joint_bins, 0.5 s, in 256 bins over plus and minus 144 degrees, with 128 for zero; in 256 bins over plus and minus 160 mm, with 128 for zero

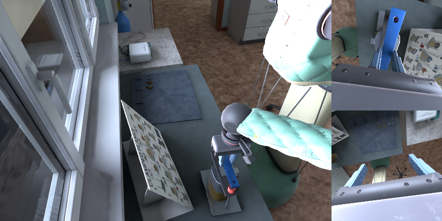R joints 100 60 -68 114 108 -115 59, 633 -332 610, 0 0 -100, 0 -100 0, 110. L joints 77 82 -90 129 80 -81 -43, 545 428 213, 0 0 -100, 100 -3 0, 25. Torso joints 764. Camera 792 831 882, -9 -72 -69, -99 17 -4

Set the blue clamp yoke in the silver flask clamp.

128 128 128 128 128 128 128 255 126 128 127 127 126 130 128 0 128
